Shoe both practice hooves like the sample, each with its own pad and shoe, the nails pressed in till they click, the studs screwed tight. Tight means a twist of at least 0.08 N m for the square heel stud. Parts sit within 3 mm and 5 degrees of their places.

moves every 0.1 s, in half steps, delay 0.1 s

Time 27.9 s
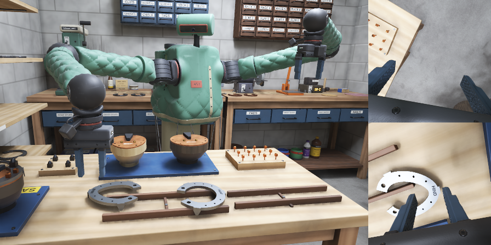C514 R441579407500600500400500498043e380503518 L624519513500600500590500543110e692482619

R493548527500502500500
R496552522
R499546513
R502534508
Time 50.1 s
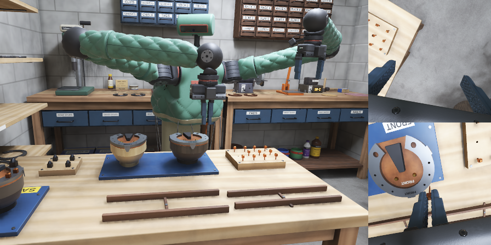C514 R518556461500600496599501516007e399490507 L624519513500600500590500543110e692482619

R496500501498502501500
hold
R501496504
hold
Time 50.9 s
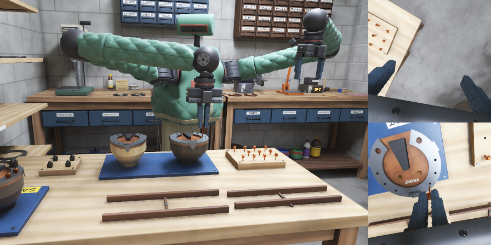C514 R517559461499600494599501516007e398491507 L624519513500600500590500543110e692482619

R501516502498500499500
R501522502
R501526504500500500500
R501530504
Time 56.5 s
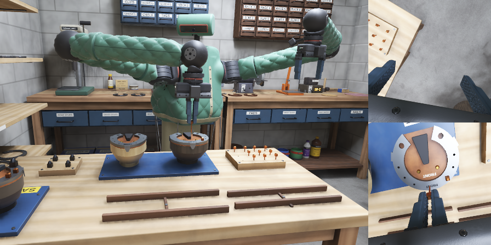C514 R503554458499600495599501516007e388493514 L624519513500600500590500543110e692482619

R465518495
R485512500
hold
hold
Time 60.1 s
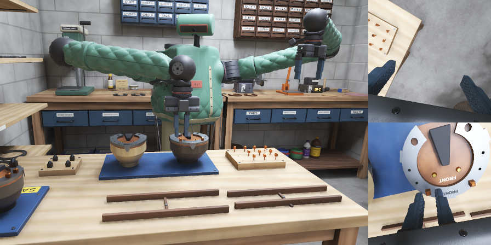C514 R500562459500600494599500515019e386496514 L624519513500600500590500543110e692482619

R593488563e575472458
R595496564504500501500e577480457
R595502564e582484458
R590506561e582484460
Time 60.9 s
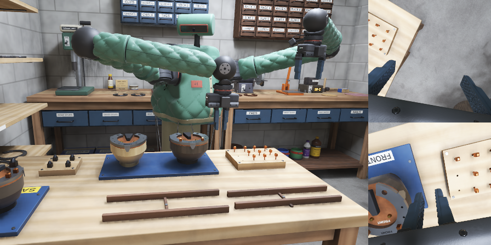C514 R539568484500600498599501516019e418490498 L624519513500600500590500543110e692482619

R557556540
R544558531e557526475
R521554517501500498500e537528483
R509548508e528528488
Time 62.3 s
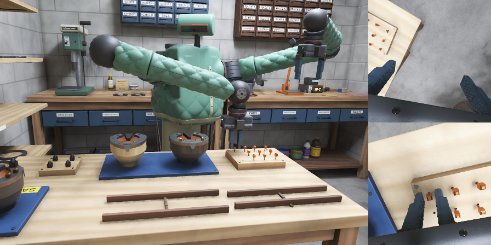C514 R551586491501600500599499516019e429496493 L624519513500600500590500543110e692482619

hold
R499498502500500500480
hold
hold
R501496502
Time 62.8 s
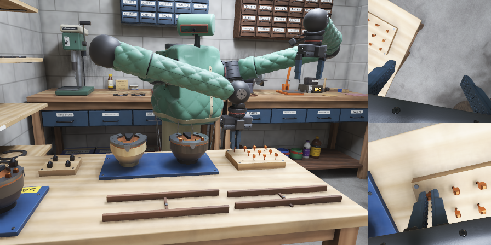C514 R551586491501600500599500516007e429496493 L624519514500600500590500543110e692482619

hold
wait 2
R499474502
R498448501
R493424496
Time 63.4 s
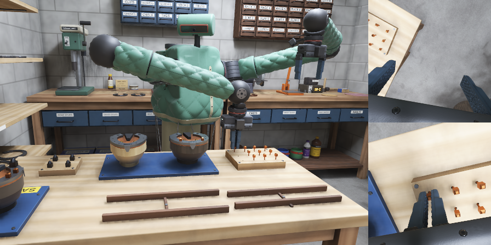C514 R551583491501600500599500516007e428494494 L624519513500600500590500543110e692482619

R482414488e482472511
R463420473e467474516
R446434457e456484519
R436444450502500501500
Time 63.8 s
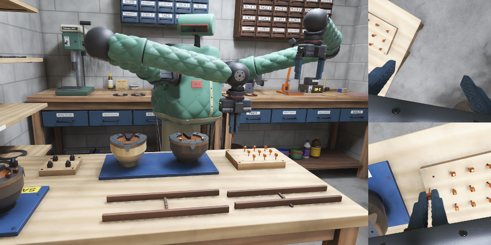C514 R546567487501600500599499516007e419488498 L624519514500600500590500543110e692482619

R433444448
R433448447502500499500
R435456448e457502518
R441474453
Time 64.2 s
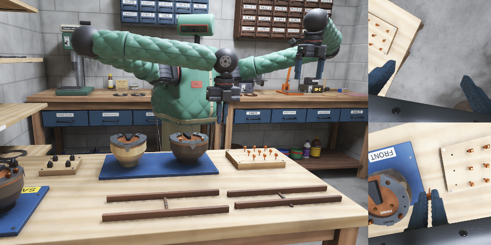C514 R531556475501600502599499516007e406488504 L624519513500600500590500543110e692482619

R447490459501500502500
R461510472
R476520480500502500500
R490514493
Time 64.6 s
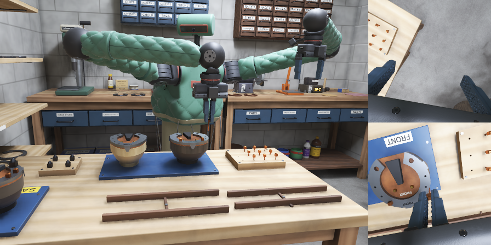C514 R521556467501600502599499516007e400491506 L624519513500600500590500543110e692482619

R498504501500500500500
hold
R501496504
hold
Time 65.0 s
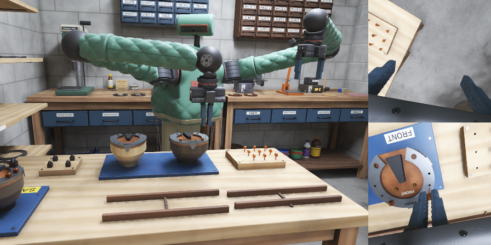C514 R520557466501600502599499516007e400492506 L624519513500600500590500543110e692482619

hold
R501496504
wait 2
R503502503
R503510503502500499500
R501514504
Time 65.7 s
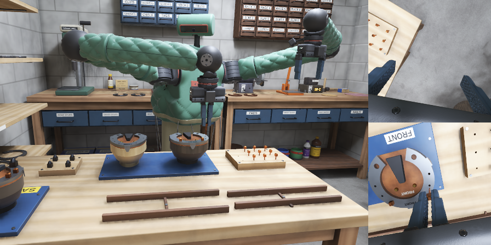C514 R520558466501600503599499516007e400492506 L624519513500600500590500543110e692482619

R501514502
R501520502e512502492
R501526504e516508489
R501528504e512512490
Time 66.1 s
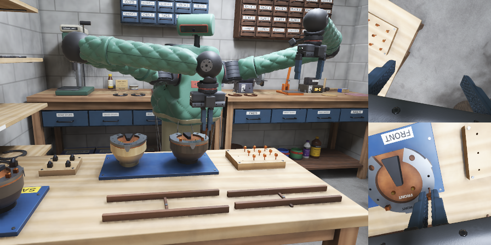C514 R520563466501600503599498516007e400493506 L624519513500600500590500543110e692482619

R501532504
R501528504
R501526504
R501516504
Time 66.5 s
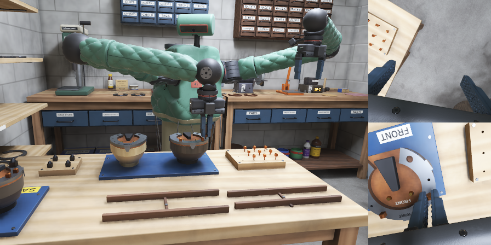C514 R520568466501600503599499516007e401495505 L624519514500600500590500543110e692482618

hold
hold
R501502504
R501498504500500500511
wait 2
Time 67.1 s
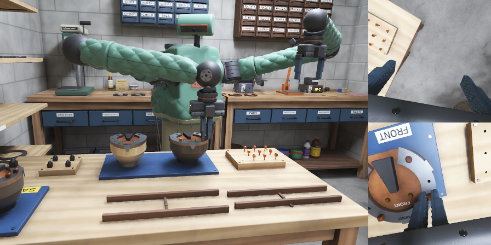C514 R520569466501600503599499516010e401495505 L624519513500600500590500543110e692482619

hold
R501494504
R504472505
R512450507
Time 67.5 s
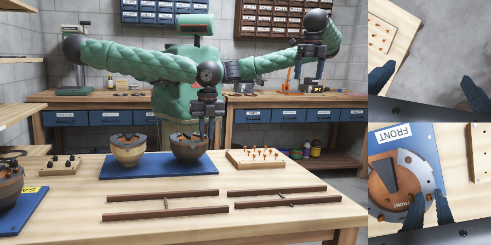C514 R520567467501600503599499516018e401495505 L624519513500600500590500543110e692482619

R543454519e543476483
R575476530498500501503e572480469
R592504536e589488462
R593528536498500501500e591500461
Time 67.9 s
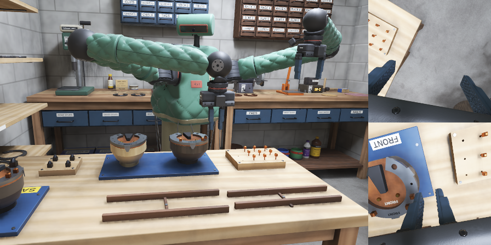C514 R534562472501600502599499516021e412490501 L624519514500600500590500543110e692482619

R589542535498500501500e593508463
R585542536e594510467
R583540534498500499500e591514470
R576542532e588520473
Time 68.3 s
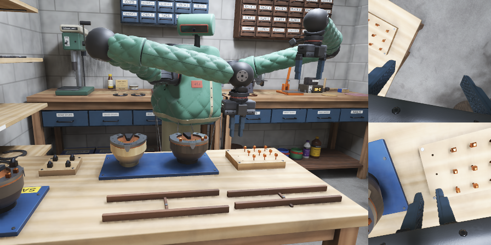C514 R553572478500600501599500516021e429491494 L624519513500600500590500543110e692482619

R562544526498500501500e579522477
R540550518498500501500e560526483
R522550510
R506544505
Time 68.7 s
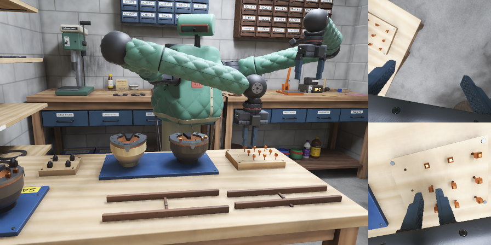C514 R563582482500600500599500516021e441494491 L624519513500600500590500543110e692482619

R499526502
hold
R499498502
hold
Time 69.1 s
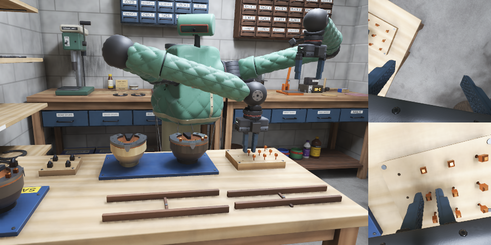C514 R563586482500600500599500516021e441496491 L624519514500600500590500543110e692482619

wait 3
R498498501
hold
R498496501
R498496501
hold
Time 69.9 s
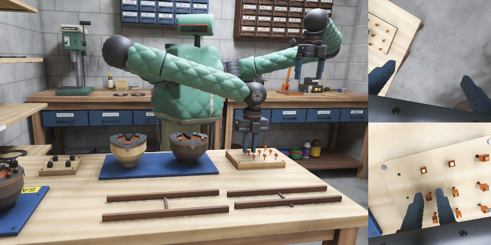C514 R563586482500600500599500516021e441496491 L624519514500600500590500543110e692482619

hold
R496498501
R496498499500498500478
hold
hold
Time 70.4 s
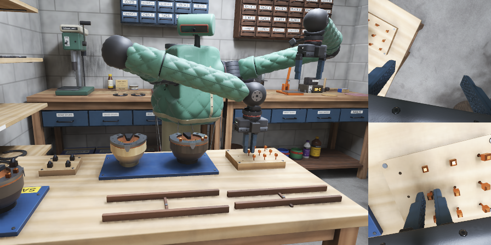C514 R563586482500600500599500517008e441497491 L624519514500600500590500543110e692482619

hold
hold
hold
R496470501
R494440502
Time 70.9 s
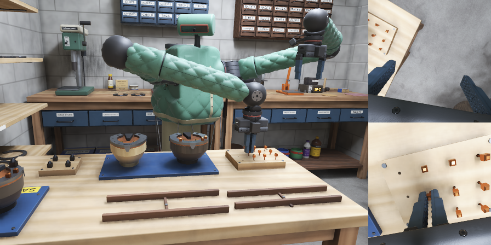C514 R563586482500600500599500517007e440496491 L624519514500600500590500543110e692482619

R482416497e490466509
R464412492
R439422484
R417440478
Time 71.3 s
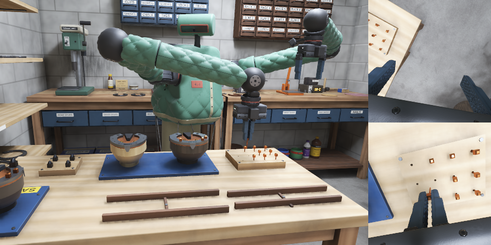C514 R557569480500600500599500517007e431489494 L624519514500600500590500543110e692482619

R407446475501502502500e426494524
R405450475e429490527
R405450473
R405456473
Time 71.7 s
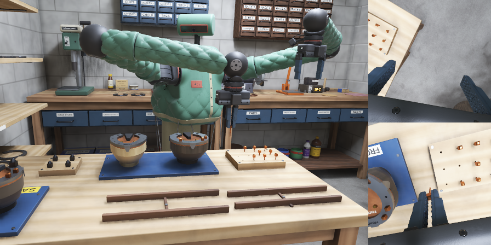C514 R537558475500600500599500516007e412487502 L624519513500600500590500543110e692482619

R403472474
R399488473501500502500e434518529
R396496472e435516533
R399496473499498502500
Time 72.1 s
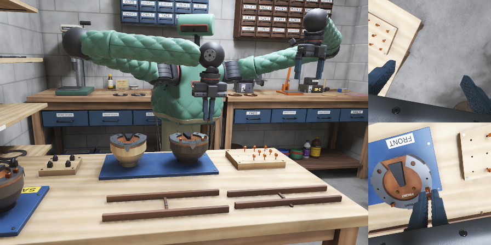C514 R516554468499600500599501516007e394490510 L624519513500600500590500543110e692482619

R407498475499500504500
R419500478
R442512486
R464520492
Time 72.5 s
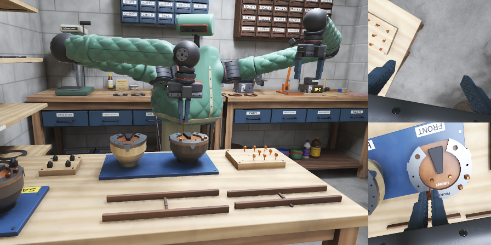C514 R497554463498600500599502516007e382496517 L624519513500600500590500543110e692482619

R484514496
R496502501
hold
hold
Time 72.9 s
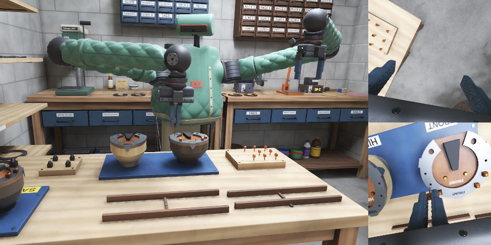C514 R493557462497600500599503516007e381497518 L624519513500600500590500543110e692482619

hold
hold
R503496503
hold
hold
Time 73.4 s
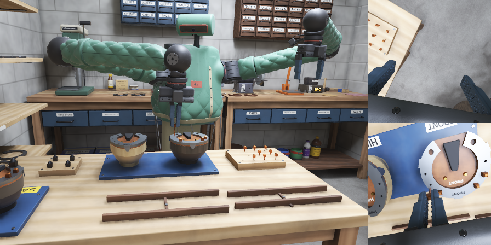C514 R494557462497600500599502516007e381497518 L624519513500600500590500543110e692482619

R501496504
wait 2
R501504504
R501510504499498498500
R499514502e509500493
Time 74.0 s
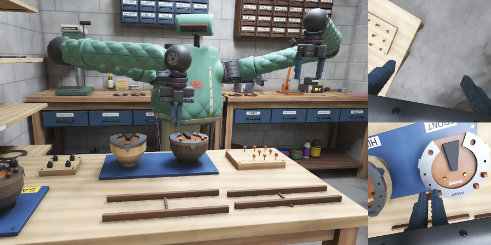C514 R494558462497600500599502516007e381497518 L624519513500600500590500543110e692482619

R499516502
R501520504
R501528504
R501528502
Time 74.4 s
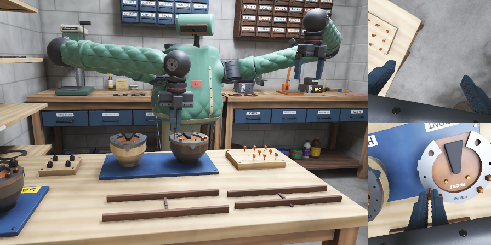C514 R493562462498600500599502517007e381498518 L624519513500600500590500543110e692482619

R501528502
R501526502
R501526502
R501518502
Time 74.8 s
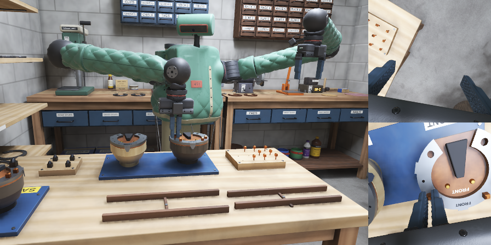C514 R494568462498600500599502517007e381501517 L624519514500600500590500543110e692482619

hold
hold
R499502502
R499498502500500500512
hold
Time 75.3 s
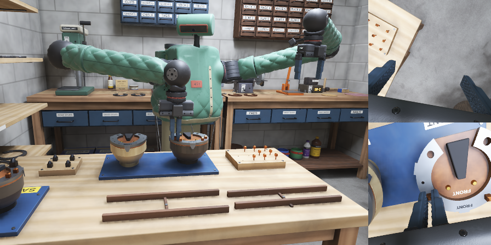C514 R494569462499600500599501517007e381501517 L624519513500600500590500543110e692482618

hold
hold
R503492503
R506470505
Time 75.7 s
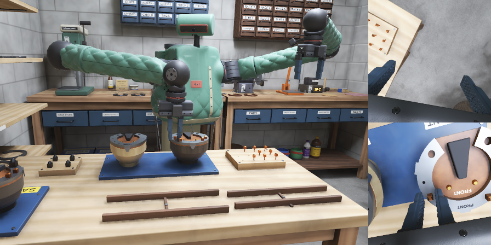C514 R493569462499600500599501517019e381501517 L624519513500600500590500543110e692482619

R514448504e523478487
R548450509e546468472
R585468513e574468454
R604486514e590474445
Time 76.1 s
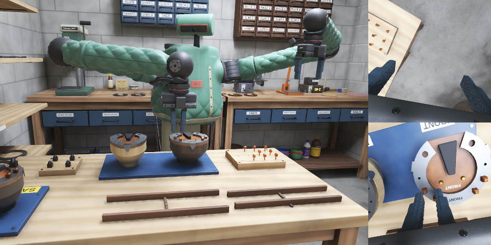C514 R501561463499600500599501517019e388495513 L624519514500600500590500543110e692482619

R608496515e593480446
R609500517499500498500e598482449
R607502517e599486453
R602512516e599494455
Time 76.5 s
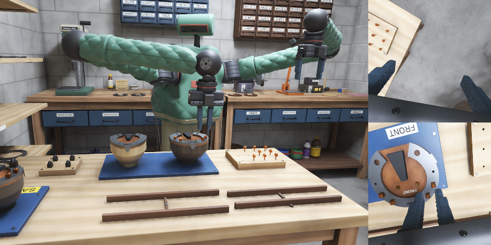C514 R524561465499600500599501517019e407490503 L624519513500600500590500543110e692482618

R602524514e604502456
R600536515499500498500e603508460
R599544513e602518462
R591546513e597520468
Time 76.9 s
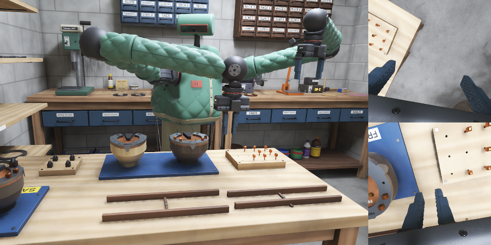C514 R546567468499600500599501517019e426490495 L624519513500600500590500543110e692482619

R587546512e598520472
R566546512
R546548510
R523548506
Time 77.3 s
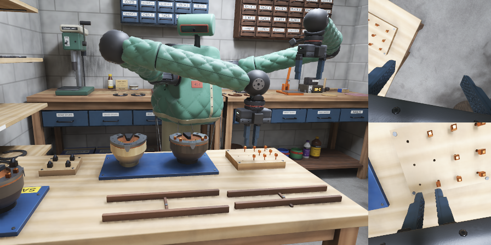C514 R563578470499600500599501517019e442494491 L624519513500600500590500543110e692482619

R509546502
R500528500
hold
hold
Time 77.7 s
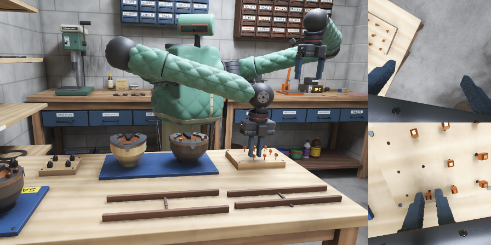C514 R565586470499600500599500517019e444498490 L624519513500600500590500543110e692482619

R499496502
hold
hold
R498498501
R496498501
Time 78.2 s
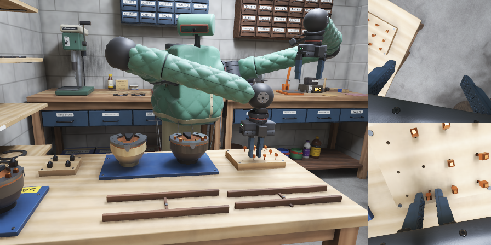C514 R565586470500600500599500517019e444498490 L624519514500600500590500543110e692482619

hold
hold
hold
R498496501499500498480
hold
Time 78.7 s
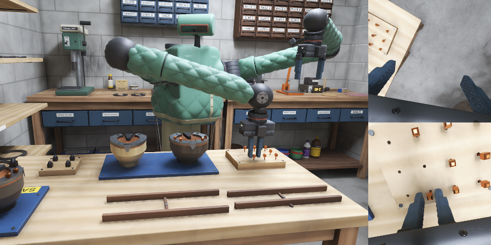C514 R565586470500600500599500517019e443498490 L624519514500600500590500543110e692482619

R499498502
R501498502
hold
hold
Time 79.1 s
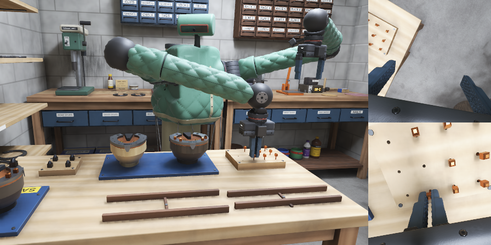C514 R565586470501600500599499517007e443498490 L624519514500600500590500543110e692482619

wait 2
R499472502
R496446501e507482502
R486420502e496466507
R468414505
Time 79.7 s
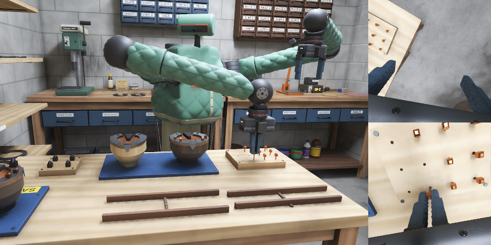C514 R564579470500600500599500517007e441493491 L624519513500600500590500543110e692482619

R443422504498502501500
R418440505
R408452506499500502500
R406450504497500503500e424488526
